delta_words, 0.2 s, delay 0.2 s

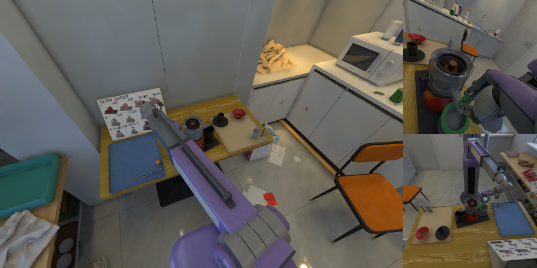R -138 731 647, 8 98 17, 95 -2 -30, 13, tips 14 32 121, 24 61 123, 5 60 121, -8 29 64, -17 31 56. Base. Head -20 49. Camera 1672, 0 75 66, 100 0 0

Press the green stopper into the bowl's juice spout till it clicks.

R down 13 near 1 tipaway 0 close 13t504519492i497486496m500495498r500500499l501500501 B500500500
